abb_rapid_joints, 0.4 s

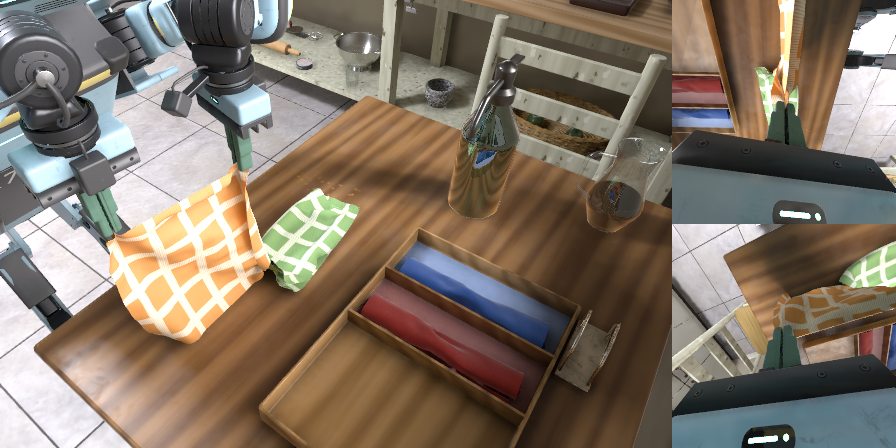R joints 149 22 -85 92 113 -103 -99, 486 -72 1024, 0 -1 -100, 12 99 -1, 1. L joints 152 29 -94 92 -66 99 142, 512 128 1007, 0 0 -100, -98 20 0, 2. Torso joints 283. Base. Camera 962 -244 1446, -43 56 -71, 80 60 0
T_ROB_R: MoveAbsJ [149.0,21.8,-84.9,91.6,113.1,-103.2,-99.5], vmax, fine, tool0;
T_ROB_R: g_MoveTo 1.4;
T_ROB_L: MoveAbsJ [152.1,29.2,-93.6,92.3,-65.7,98.6,142.4], vmax, fine, tool0;
T_ROB_L: g_MoveTo 2.0;
Set_torso [283.2];
Set_base [0.0,0.0,0.0];

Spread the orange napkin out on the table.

T_ROB_R: MoveAbsJ [147.3,23.6,-85.8,93.8,111.7,-101.9,-96.4], vmax, fine, tool0;
T_ROB_R: g_MoveTo 0.0;
T_ROB_L: MoveAbsJ [149.5,27.5,-94.4,91.2,-67.9,96.6,140.3], vmax, fine, tool0;
T_ROB_L: g_MoveTo 5.2;
